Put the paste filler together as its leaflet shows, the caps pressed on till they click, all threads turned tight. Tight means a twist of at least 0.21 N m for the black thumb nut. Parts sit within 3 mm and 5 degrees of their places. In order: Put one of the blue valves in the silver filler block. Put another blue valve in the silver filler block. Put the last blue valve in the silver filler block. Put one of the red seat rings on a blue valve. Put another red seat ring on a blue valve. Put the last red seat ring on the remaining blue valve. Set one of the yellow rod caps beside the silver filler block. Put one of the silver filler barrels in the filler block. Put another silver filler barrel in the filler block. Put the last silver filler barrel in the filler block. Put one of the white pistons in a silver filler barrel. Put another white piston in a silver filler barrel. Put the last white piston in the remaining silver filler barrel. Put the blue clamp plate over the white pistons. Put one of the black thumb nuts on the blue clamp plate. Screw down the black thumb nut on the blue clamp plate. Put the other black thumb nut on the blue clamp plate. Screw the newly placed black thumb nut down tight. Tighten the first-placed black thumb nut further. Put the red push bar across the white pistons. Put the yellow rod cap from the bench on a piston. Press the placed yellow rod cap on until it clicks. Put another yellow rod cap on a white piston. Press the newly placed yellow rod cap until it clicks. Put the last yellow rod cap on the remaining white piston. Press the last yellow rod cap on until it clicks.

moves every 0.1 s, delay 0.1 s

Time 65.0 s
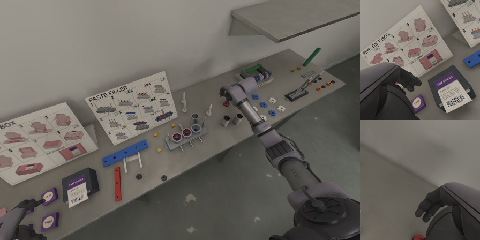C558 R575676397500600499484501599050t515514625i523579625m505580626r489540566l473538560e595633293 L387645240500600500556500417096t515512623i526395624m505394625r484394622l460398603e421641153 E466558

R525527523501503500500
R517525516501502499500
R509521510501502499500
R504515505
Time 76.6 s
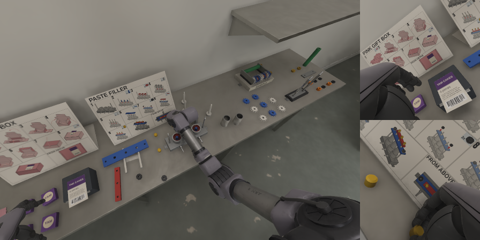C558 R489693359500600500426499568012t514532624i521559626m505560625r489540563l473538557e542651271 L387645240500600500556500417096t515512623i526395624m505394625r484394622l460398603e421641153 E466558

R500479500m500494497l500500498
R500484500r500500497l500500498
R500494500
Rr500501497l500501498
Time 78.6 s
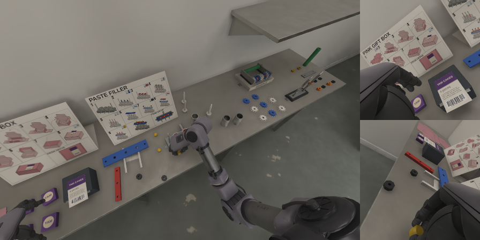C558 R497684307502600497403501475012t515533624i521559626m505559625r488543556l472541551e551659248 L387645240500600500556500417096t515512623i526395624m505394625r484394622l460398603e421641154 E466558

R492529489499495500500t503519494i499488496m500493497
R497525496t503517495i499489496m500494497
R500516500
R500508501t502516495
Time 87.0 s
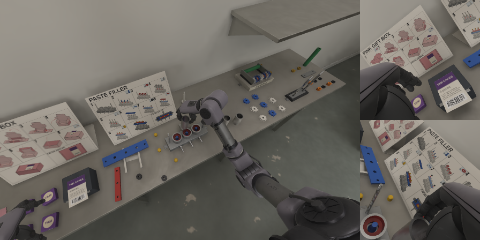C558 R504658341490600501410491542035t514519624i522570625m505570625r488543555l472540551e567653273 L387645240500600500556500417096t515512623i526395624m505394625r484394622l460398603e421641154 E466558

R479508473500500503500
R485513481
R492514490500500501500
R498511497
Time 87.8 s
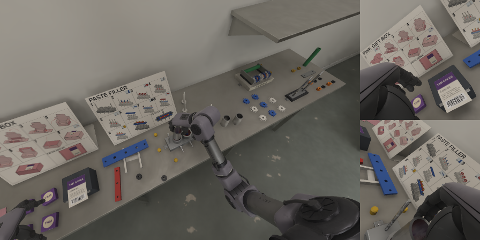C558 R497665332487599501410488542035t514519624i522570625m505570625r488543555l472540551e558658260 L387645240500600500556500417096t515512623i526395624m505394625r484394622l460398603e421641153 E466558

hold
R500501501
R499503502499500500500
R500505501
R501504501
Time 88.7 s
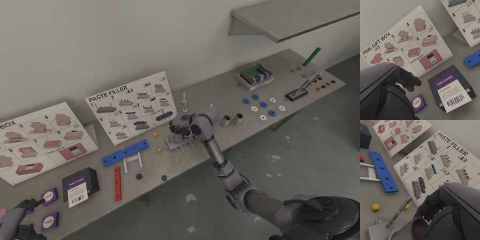C558 R498667333489599500410490542035t514519624i522570625m505570625r488543555l472540551e558658260 L387645240500600500556500417096t515512623i526395624m505394625r484394622l460398603e421641153 E466558

R496503500500500495500
R496503501500500495500
R496503501500500495500
R496503500500500495500
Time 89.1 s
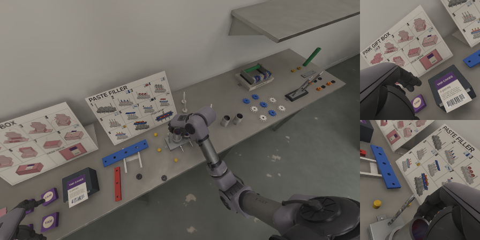C558 R497669333496600500409497542035t514519624i522570625m505570625r488543555l472540551e551657259 L387645240500600500556500417096t515512623i526395624m505394625r484394622l460398603e421641153 E466558

R496503500
R498501500
R500499500500500499500
hold
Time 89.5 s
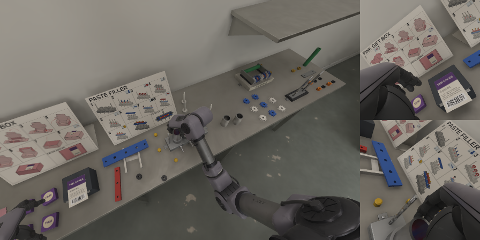C558 R496670333499600500409500542035t514519624i522570625m505570625r488543555l472540551e548657259 L387645240500600500556500417096t515512623i526395624m505394625r484394622l460398603e421641153 E466558

hold
R500501500t502519496i499491498m500491497
Rt499500500i500499500m500499500
Rt500499500i500501500m500501500
hold
R501500500t501500500i500501500m500501500
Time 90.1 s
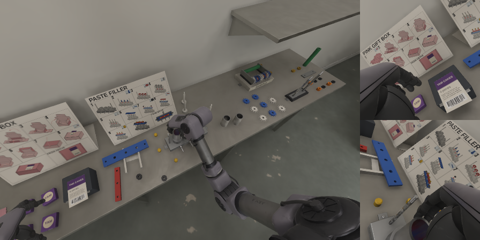C558 R496670333499600500409499542040t514517624i523571626m505572625r488543555l472540551e547657258 L387645240500600500556500417096t515512623i526395624m505394625r484394622l460398603e421641153 E466558

Ri500501500m500501500
Rt500496500i500505500m500505500r500500501
Rt500495500i501510500m500509500r500498505l500499504
Rt500497500i501508500m500507500r500499505
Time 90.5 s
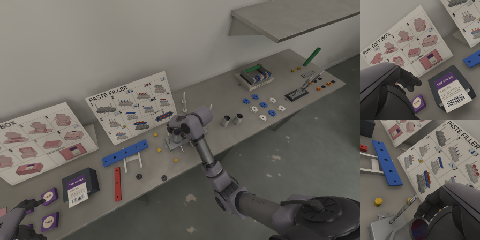C558 R496670333500600500409500542050t514513624i523578626m505578626r488542558l472539553e548657259 L387645240500600500556500417096t515512623i526395624m505394625r484394622l460398603e421641153 E466558

Rt501500500i500504500m500503500r500499505l500499504
Rr500499506l500499504
Ri500499500l500499504
R500496500t500499500i500501500m500501500r500499504l500499504
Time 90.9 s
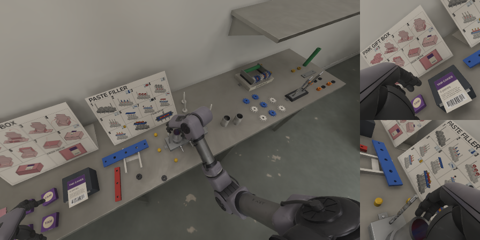C558 R496670333500600500409500542051t515514624i523580626m505580626r489541564l473538557e548657259 L387645240500600500556500417096t515512623i526395624m505394625r484394622l460398603e421641153 E466558

R500488500
R504479502500503500500
R511473505500507500500
R525474511500514500500
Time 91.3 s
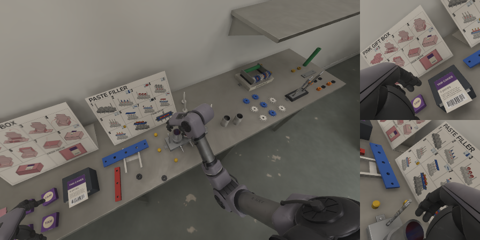C558 R498662333499600500411499547053t515513624i524581626m505581626r489540566l473538559e548656262 L387645240500600500556500417096t515512623i526395624m505394625r484394622l460398603e421641153 E466558

R539480516500523500500
R550487520500529500500
R553492521500531500500
R554495522500532500500
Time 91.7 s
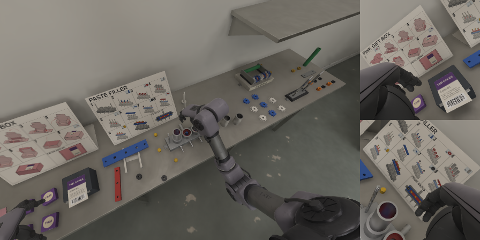C558 R520656343499600500440499580053t515513624i524581626m505581626r489540566l473538559e566656267 L387645240500600500556500417096t515512623i526395624m505394625r484394622l460398603e420641153 E466558

R553497522500531500500
R552500522500531500500
R554502522500532499500
R553505521499532499500
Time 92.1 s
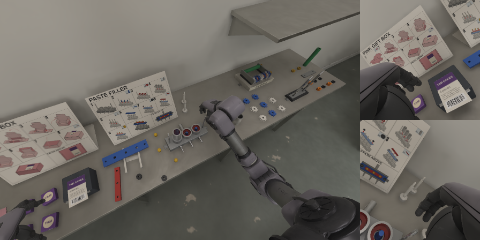C558 R542656352500600500481500598053t515513624i524581626m505581626r489540566l473538559e589650272 L387645240500600500556500417096t515512623i526395624m505394625r484394622l460398603e420641153 E466558

R553509522500532500500
R552513521500531500500
R547517519500528499500
R540521516500524499500
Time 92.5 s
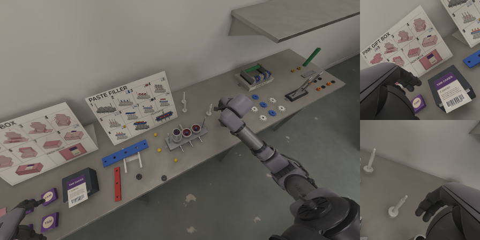C558 R561661360499600500520500598053t515513624i524581626m505581626r489540566l473538559e604641274 L387645240500600500556500417096t515512623i526395624m505394625r484394622l460398603e420641153 E466558

R529523512500518500500
R519523507500512500500
R509520503
R503515501500502499500
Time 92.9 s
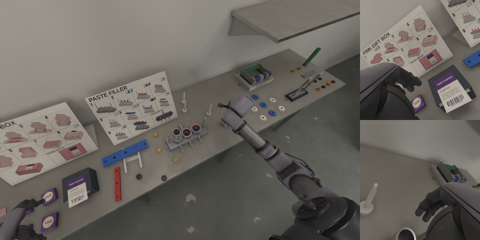C558 R570671363499600500538501593053t515513624i524581626m505581626r489540566l473538559e605641273 L387645240500600500556500417096t515512623i526395624m505394625r484394622l460398603e421641153 E466558

R501507500
hold
hold
hold
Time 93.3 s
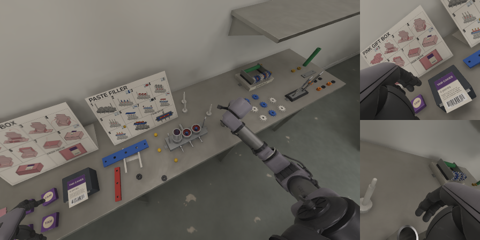C558 R570671363500600500538500592053t515513624i524581626m505581626r489540566l473538559e604642273 L387645240500600500556500417096t515512623i526395624m505394625r484394622l460398603e421641153 E466558

hold
R500509500
R500519500
R500523500
R500519500501500500500t500502500i500498500m500498500
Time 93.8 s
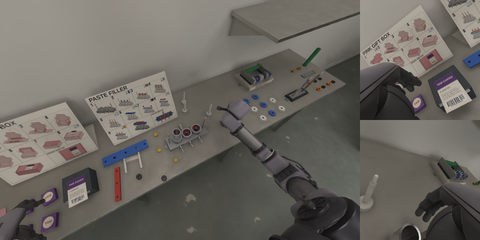C558 R570677363500600499538501592053t515513624i524581626m505581626r489540566l473538559e602645270 L387645240500600500556500417096t515512623i526395624m505394625r484394622l460398603e421641153 E466558

R500515500t500505500i500495500m500494500
R500511500
R500506500t500505500i500495500m500494500
R500502500t500504500i499494500m500494500
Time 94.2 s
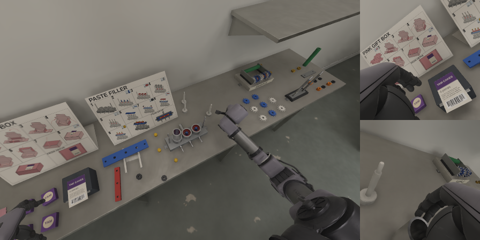C558 R570682363500600500538500592044t515517624i523577626m505575626r489540566l473538559e600646268 L387645240500600500556500417096t515512623i526395624m505394625r484394622l460398603e421641153 E466558

Rt500504500i499494500m500494500
Rt500499500i499494500m500499500
Rt500505499i500496499m500496498
Rt501520496i499491498m500490497r500500498l500500498
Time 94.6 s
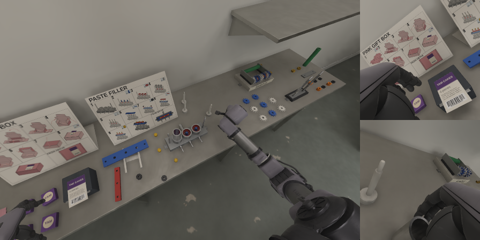C558 R570682363500600500538500592040t515517625i523571626m505572626r489540566l473538559e600646268 L387645240500600500556500417096t515512623i526395624m505394625r484394622l460398603e421641153 E466558

R500500500t503533491i499486496m500485495r500500497
R500499500t502526493i499488497m500488496l500500497
R500496500t502526493i499487497m500487496r500500497
R500491501r500500497l500500498
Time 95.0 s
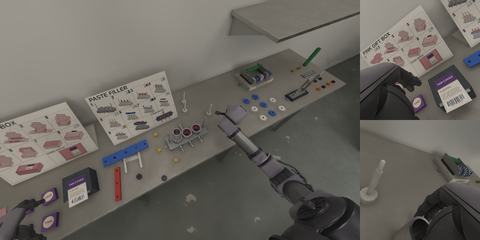C558 R570682363500600500538500592036t515520624i523571625m505571625r489540563l473538557e600646268 L387645240500600500556500417096t515512623i526395624m505394625r484394622l460398603e421641153 E466558

R500483501t503527492i499486496m500485495l500500498
R500477501t504531491i499484496m500483494r500500497l500500498
R500483500t504534489i499482495m500482493l500500498
R500492500t504535488m500481493r500501497l500501498
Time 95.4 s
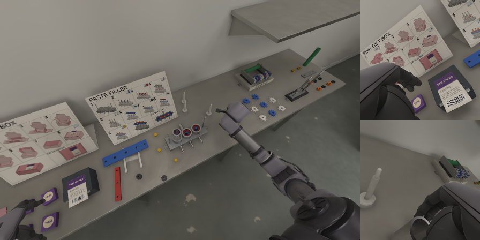C558 R570675363500600501538499592036t515520624i523570625m505571626r489540559l473538555e603644271 L387645240500600500556500417096t515512623i526395624m505394625r484394622l460398603e421641153 E466558

Rt504536488l500501498
Rr500501498l500501498
R500498500
R498492496500498500500
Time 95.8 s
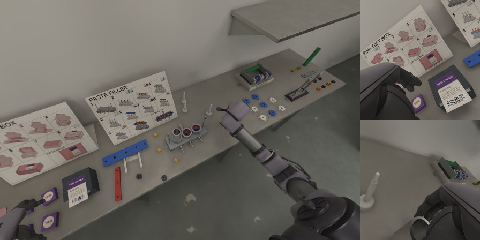C558 R570675363500600500538500592035t515520624i523570625m505571626r488541557l473539552e603644271 L387645240500600500556500417096t515512623i526395624m505394625r484394622l460398603e421641153 E466558

R494486490500496500500r500502499l500501499
R488482480501492500500
R480482471502487500500
R468483462502481500500
